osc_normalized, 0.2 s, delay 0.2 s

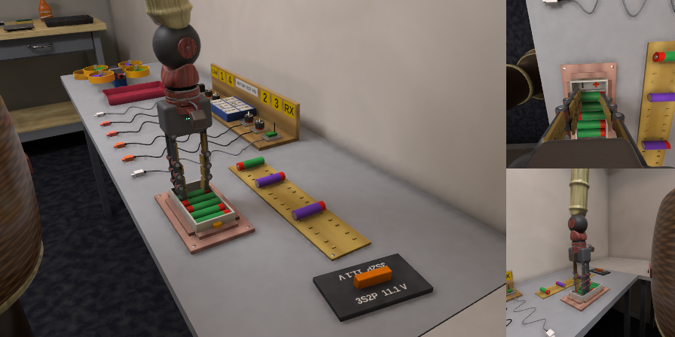R 469 -65 55, 0 -1 -100, 98 -21 0, 40. Camera 96 -689 463, 58 67 -47, 75 -66 -3

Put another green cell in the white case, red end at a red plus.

[0.031, 0.001, 0.090, 0.000, 0.000, 0.000, 0.34]
